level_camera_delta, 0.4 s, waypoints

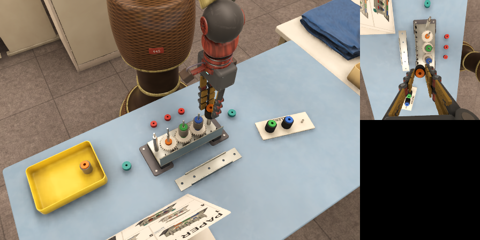R 84 629 475, 1 100 0, -51 0 86, 30. Base. Camera 817, 0 82 57, 100 0 0

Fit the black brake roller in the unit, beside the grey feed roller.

R382509475500500501492 B500500500
